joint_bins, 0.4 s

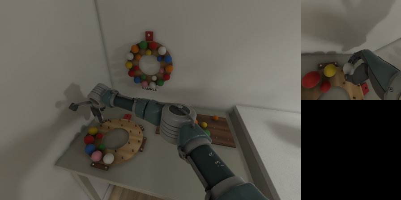R joints 83 -4 -85 53 62 -57 33, 676 196 82, 0 0 -100, 87 49 0, 37, tips 15 20 125, 24 72 125, 6 71 126, -10 43 57, -22 41 52. Torso joints 671. Base. Head -7 36. Camera 142 -12 558, 81 -10 -58, -13 -99 0

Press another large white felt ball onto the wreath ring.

124 127 127 125 126 132 128 57 128 134 126 127 125 128 128 126 127 128 128 128 128 128 128 128 128 128 128 128 128
